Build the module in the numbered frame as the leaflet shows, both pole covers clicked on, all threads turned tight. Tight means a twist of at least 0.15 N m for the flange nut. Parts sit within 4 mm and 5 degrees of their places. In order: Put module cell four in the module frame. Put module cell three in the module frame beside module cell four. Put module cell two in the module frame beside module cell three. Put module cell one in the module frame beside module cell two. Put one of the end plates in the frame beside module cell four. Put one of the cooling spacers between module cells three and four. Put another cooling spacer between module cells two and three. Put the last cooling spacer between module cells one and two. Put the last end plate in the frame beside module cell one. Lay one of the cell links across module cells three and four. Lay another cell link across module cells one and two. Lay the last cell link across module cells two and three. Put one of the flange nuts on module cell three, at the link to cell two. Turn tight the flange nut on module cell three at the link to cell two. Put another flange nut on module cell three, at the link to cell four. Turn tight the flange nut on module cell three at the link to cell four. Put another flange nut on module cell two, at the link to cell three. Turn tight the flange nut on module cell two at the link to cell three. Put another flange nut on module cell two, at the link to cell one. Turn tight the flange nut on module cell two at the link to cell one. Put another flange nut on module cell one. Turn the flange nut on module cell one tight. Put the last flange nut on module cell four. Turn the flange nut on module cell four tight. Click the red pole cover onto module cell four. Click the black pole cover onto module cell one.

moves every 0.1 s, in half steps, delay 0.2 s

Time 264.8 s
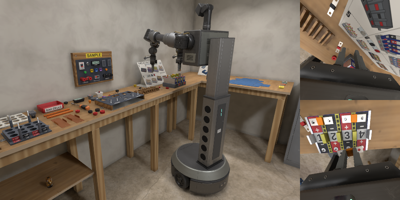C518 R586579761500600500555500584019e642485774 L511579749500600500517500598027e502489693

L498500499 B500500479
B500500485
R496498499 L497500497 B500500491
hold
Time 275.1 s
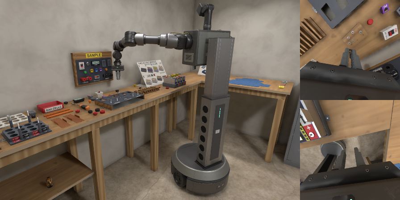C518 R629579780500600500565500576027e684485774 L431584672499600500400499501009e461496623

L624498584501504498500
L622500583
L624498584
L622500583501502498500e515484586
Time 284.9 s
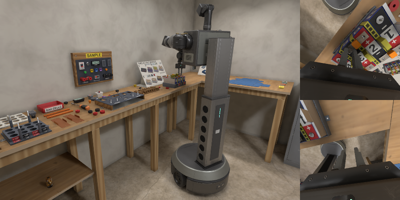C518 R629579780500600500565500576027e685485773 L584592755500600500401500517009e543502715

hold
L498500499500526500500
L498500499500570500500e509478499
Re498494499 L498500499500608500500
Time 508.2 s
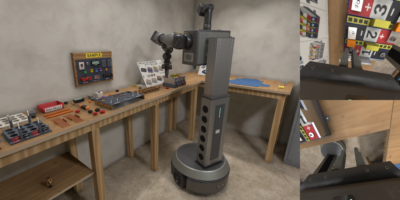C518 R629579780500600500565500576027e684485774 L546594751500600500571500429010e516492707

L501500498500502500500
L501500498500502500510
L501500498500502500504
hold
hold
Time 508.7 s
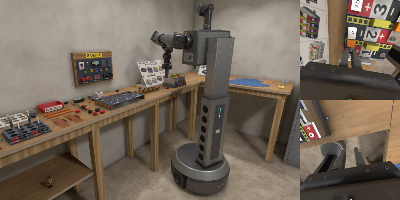C518 R629579780500600500565500576027e684484774 L546594751500600500570500429020e516492707

hold
hold
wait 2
L500472500
L495446496
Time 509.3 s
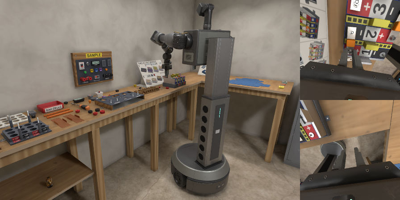C518 R629579780500600500565500576027e684484774 L546594751500600500570500428014e516492707

L467432476500496500500
L435446448500490500500
L404470427500486500500e406464434
L390488415500484500500e397476422
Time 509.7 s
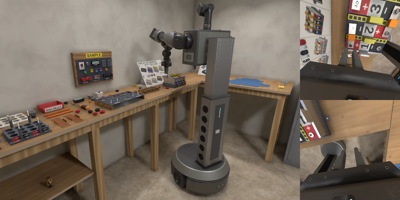C518 R630579780500600500565500576027e684484774 L538582745500600501573500431014e509484702

L387500412498484499500e402486418
L387502412498484499500e405494410
L387500412500484500500e413494405
L389500412500484500500
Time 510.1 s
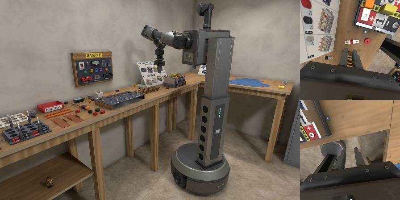C518 R629579780500600500565500576027e684484774 L519582730500600500579500438014e490481686

L389500412500484500500e419514390
L387500412500484500500e427522387
L387500412497484501500
L386500414497484501500e446520386
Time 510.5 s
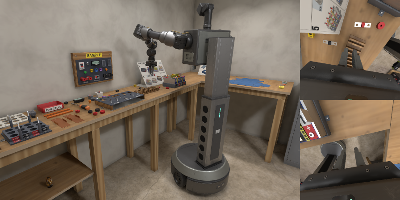C518 R629579780500600500565500576027e684484774 L495582711500600501585500448014e474482665

L388500414500484500500e454524383
L389500412500484500500e462524384
L387500412500484500500e473516390
L386500414499484502503
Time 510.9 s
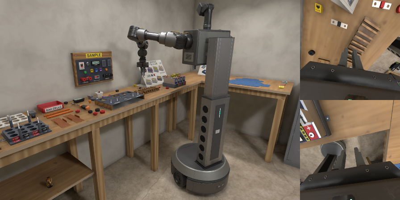C518 R629579780500600500565500576027e684484774 L473582695501600501591500457014e465486643

L386502414499484502500
L388500414499484502500
L388500414500482500500
L388500414500484500500
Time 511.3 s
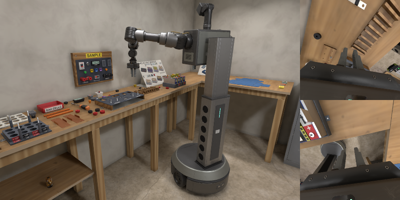C518 R629579780500600500565500576027e684484774 L454582680500600500594500466017e462489625

L389500412500484500500e501506455
L393504416499484502500e501506470
L412522435499486502500e499520487
L437546453e496540499
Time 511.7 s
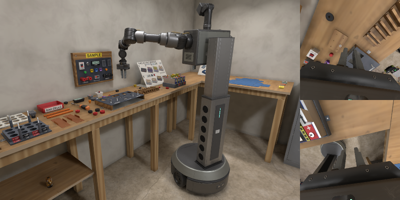C518 R629579780500600500565500576027e684484774 L430583662501600501598499478017e462491615

L467566476499496502500
L487576490
L498582499
L502580501
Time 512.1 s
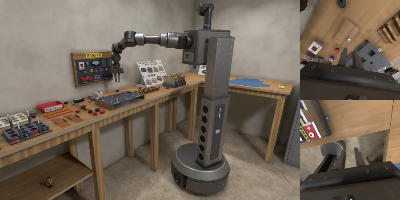C518 R629579780500600500565500576027e684484774 L424595657500600500598500481017e461498616

L502574501
L502562501
L500538500
hold
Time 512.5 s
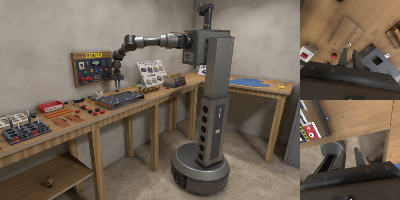C518 R629579780500600500565500576027e684484774 L424609657500600500598500481017e461505620

hold
hold
hold
hold
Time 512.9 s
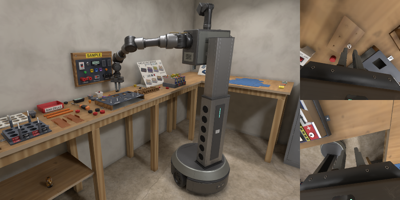C518 R629579780500600500565500576027e684484774 L424610657500600500598500481017e461506621

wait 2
L498518506500494500500
L496536509500490500500
L497544507498492499500
L497536503
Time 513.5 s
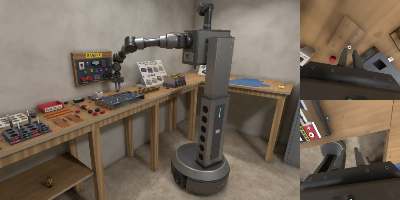C518 R629579780500600500565500576027e684484774 L424613658500600500599500484017e462508623

L500520500
L501506498
hold
hold
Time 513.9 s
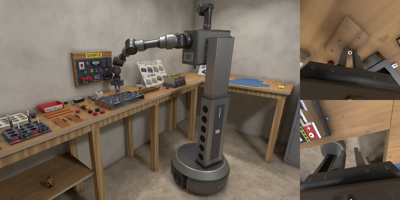C518 R629579780500600500565500576027e684484774 L424618658500600500599500485017e462511626

L500500500500500500483
hold
hold
hold
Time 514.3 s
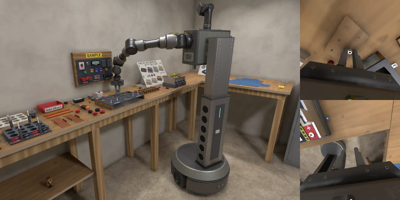C518 R629579780500600500565500576027e684484774 L424617658500600500599500485009e462511626

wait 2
L500472500
L502442501500496500500
L507410505500476500500
L518398509500450500500
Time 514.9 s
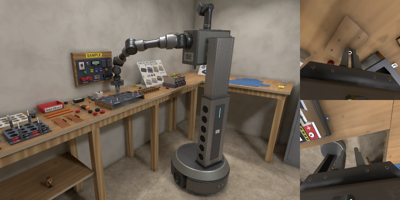C518 R629579780500600500565500576027e684484774 L424615658500600500599500485009e462508623

L526408515500420500500
L531432519500402500500
L534454522498392499500
L533466524498390499500
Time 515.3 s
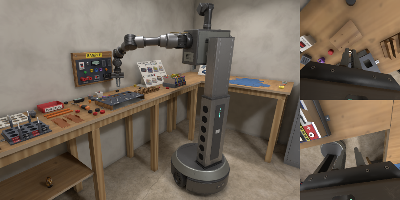C518 R629579780500600500565500576027e684484774 L427597660500600500597500523009e461502616

L535474525498388499500
L536480523500386500500
Re498500499 L537482521500386500500e500496500
L537484521500386500500e499488502
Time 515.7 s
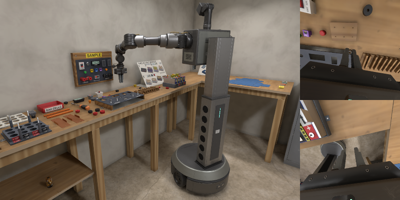C518 R629579780500600500565500576027e684484774 L434591665500600500558500582009e461501615

L536484523500386500500e501480509
L536484523500386500500e502484512
L536484523501388498500e501486509
L536484523501386498500e501488513
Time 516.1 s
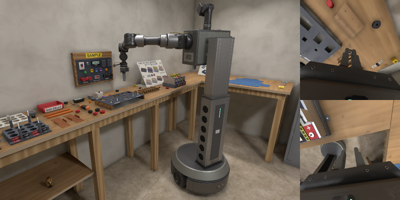C518 R629579780500600500565500576027e684484774 L441587670499600500477500597009e461498616

L534482522500388500500e500484511
L535484520498386499500e501482520
L535486520498388499500e500484515
L535484525500388500500e500484515
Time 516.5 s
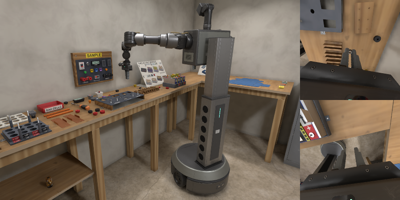C518 R629579780500600500565500576027e684484774 L447584673500600500423500564009e462496618

L536486523500388500500e501486518
L536484523500388500500e500488515
L533484520500394500500e501488518
L529486518500402500500e502484516
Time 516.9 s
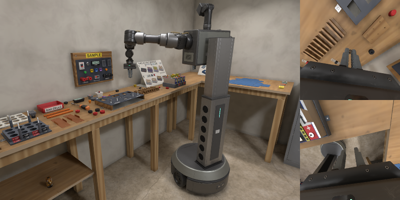C518 R629579780500600500565500576027e684484774 L455581678500600500401500485009e462493622

L524488516500418500500e502484516
L521492513500436500500
L512494507501462498500
L506498502
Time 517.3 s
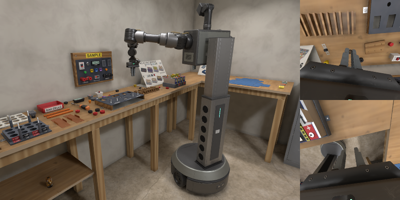C518 R629579780500600500565500576027e684484774 L459579681500600500421500438009e462490625

hold
hold
hold
B500500497
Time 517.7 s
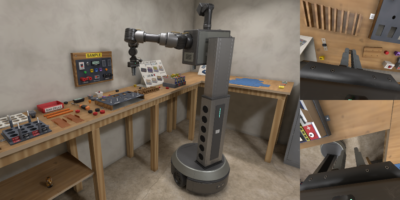C518 R629579780500600500565500576027e684484774 L460579682500600500429501430009e462491625

B500500488
B500500474
R504500501 B500500459
L505498504 B500500447
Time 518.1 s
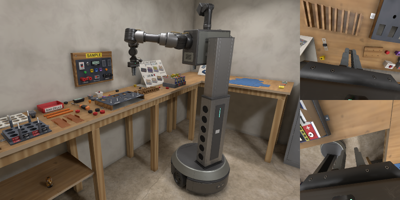C518 R633579780500600500567500574027e688484772 L462579687501600500427501432009e462491630

B500500438
R504500500 L503498503499500502500 B500500430
B500500424
L500500500 B500500422
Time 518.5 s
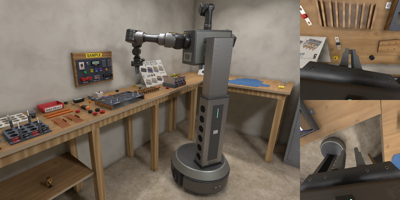C518 R655579777500600500577500564027e711484758 L471579710501600500418501443009e463491658

B500500421
L502500501 B500500422
B500500429
B500500436
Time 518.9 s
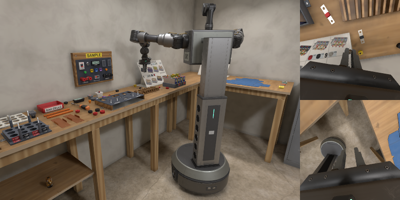C518 R686579766500600500589500545027e736484735 L492579742500600500407500463009e472491693

L497500497 B500500444
B500500455
B500500470
R497500501 L496500499 B500500484
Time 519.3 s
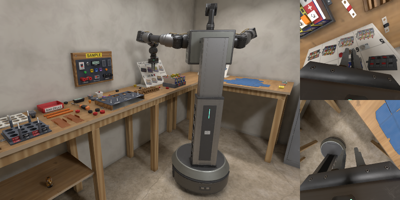C518 R708579752500600500596500528027e751484715 L513579763500600500402500480009e484491717

B498500492
R495500502 L494500498 B492500489
B483500477
R500498494 L501496496 B473501463
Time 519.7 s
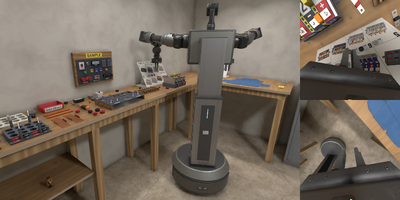C518 R713579748500600500597500524027e754484709 L519579768500600500401500485009e486491721

R506496490 L507494494 B464502450
B457502440
L504496495 B451503434
B447503428
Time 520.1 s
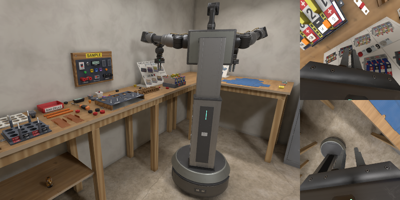C518 R725579720500600500599500510027e759484677 L535579767500600500400500499009e496491725

R496498499 B443504422
L498500499 B441504420
B441505419
B443504422
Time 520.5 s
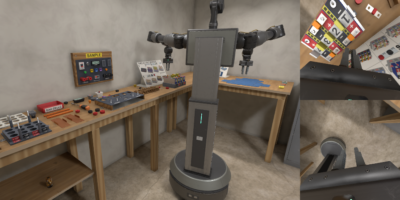C518 R734579680500600500600500491027e759484624 L557579762500600500402500518009e513491728

B447504427
B451503434
L496504505 B456503440
B463502452
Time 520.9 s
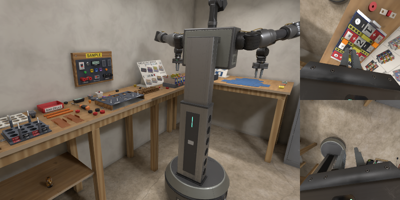C518 R735579626500600500594500467027e748484572 L583578749500600500409500541009e530491727

B472502463
R502502505 L500502504 B481501475
R501502507 L500502504 B491501488
R500502511 L498504506
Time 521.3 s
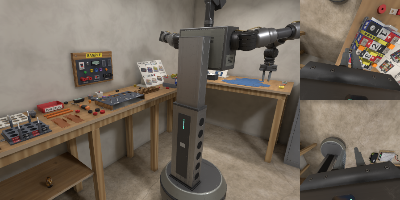C518 R730578602500600500590500457027e737484546 L593578741500600500414500551009e539491725

hold
hold
hold
hold
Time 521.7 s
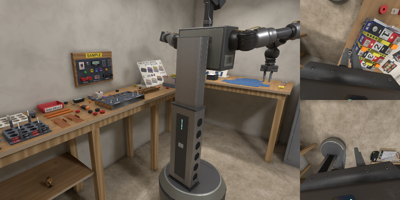C518 R729579602500600500590500456027e737484546 L593579741500600500414500552009e538491725

R501500496
hold
hold
hold
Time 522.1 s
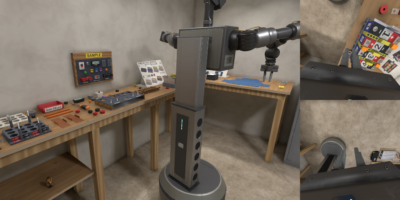C518 R730579600500600500590500456027e737484546 L593578740500600500415500552009e538491725

hold
L491500518500494500500 B500500500
L479502541500488500500
L465504570500480500500
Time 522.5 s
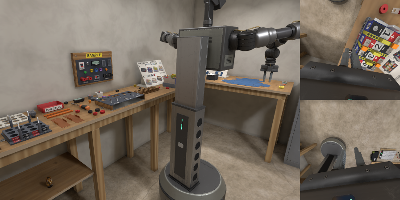C518 R730579601500600500590500456027e737484546 L593579740500600500414500552009e538491725

L456506588500476500500
L450506603502470501500
L447506606502470501500
L447504610502468501500e534502507
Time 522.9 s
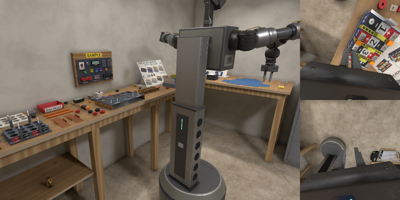C518 R730579601500600500590500456027e737484546 L587579754500600499408500540009e537492725

L449506607502470501500e550504509
L455514596502472501500
L463526578502478501500
L480538546502488501500
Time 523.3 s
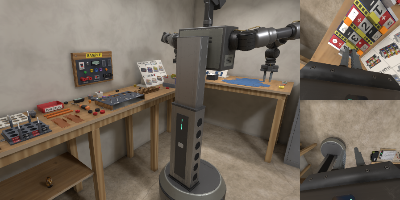C518 R730579600500600500590500456027e737484546 L577581775500600499402500520009e546494727

L493542519
L499530502
hold
hold
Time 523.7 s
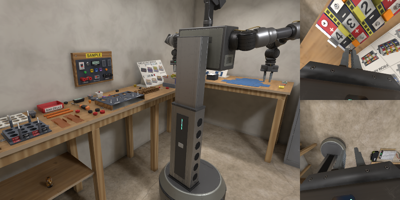C518 R730579601500600500590500456027e737484546 L573588783500600500401500513009e552500728

hold
hold
hold
L500500500
hold
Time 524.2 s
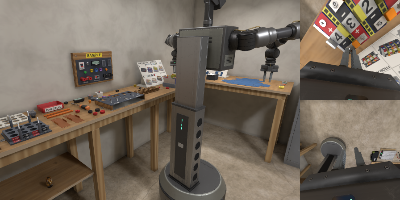C518 R730579601500600500590500456027e737484546 L573588783500600500401500513009e552500727

hold
L502508501
L502516501
L502522501
L500520500
L500514500
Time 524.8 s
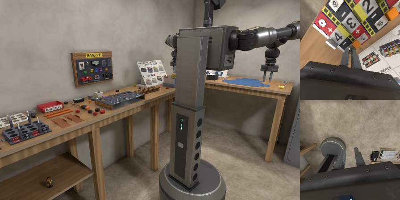C518 R730579601500600500590500456027e737484546 L573591783500600500401500513009e553501728

hold
hold
hold
L500502500498546499500
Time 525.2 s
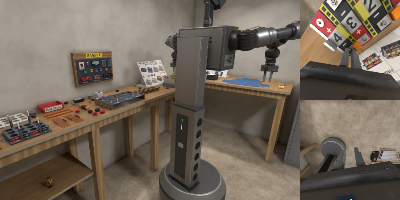C518 R730579600500600500590500456027e737484546 L573592783500600500401500513009e554502728

L500500500498594499500
L500500500500624500500e499498497
L500500500500628500500
L500500500501626498500e496504500
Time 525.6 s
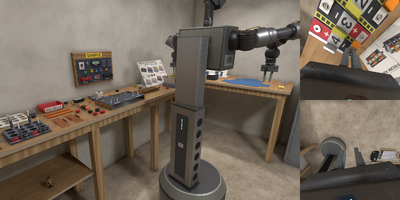C518 R730579600500600500590500456027e737484546 L573592783500600500413500549009e554501728

L500500500501628498500
L500500500500628500500e501504498
L500500500500628500500
L500500500500626500500e500506500
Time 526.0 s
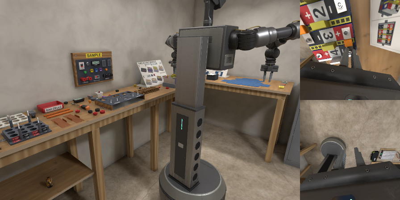C518 R730579601500600500590500456027e737484546 L573592783500600500478500598009e554501728

L502500501500628500500
L502500501500630500500e506506502
L502500501500630500500
L502500501501628498500e497502501
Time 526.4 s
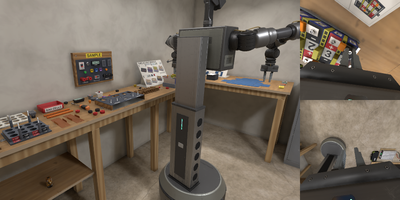C518 R730579601500600500590500456027e737484546 L573592783500600500558500581009e554502728

L502500501501628498500
L501500498500628500500e498504499
L501500498500628500500
L501500498500628500500e498504499
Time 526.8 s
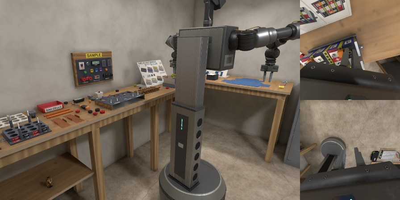C518 R730579601500600500590500456027e737484546 L573592783500600500600500510009e554502728

L501500498500628500500
L501500498500630500500e500502500
L501500498498622499500e503504499
L501500498498582499500
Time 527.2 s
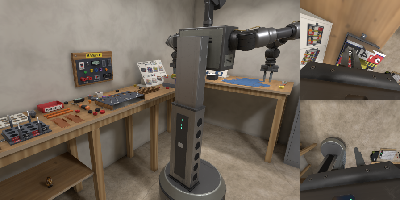C518 R730579601500600500590500456027e737484546 L573592783500600500573501432009e554501728

hold
hold
hold
L500500500500500500500
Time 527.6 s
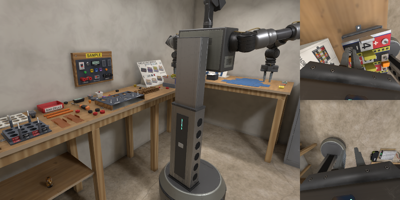C518 R730579601500600500590500456027e736485545 L573592783500600500535500406009e554502728

L500500500500500500510
L500500500500500500505
hold
hold
L498498499500474500500
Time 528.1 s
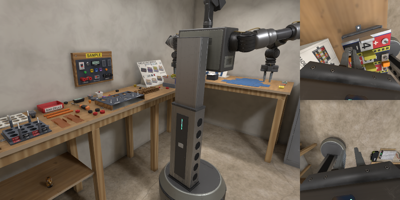C518 R730579601500600500590500456027e736485545 L573592783500600500535500406014e554502728

L498494499500426500500
L498492499500386500500
L498492499500368500500
L501494498500364500500
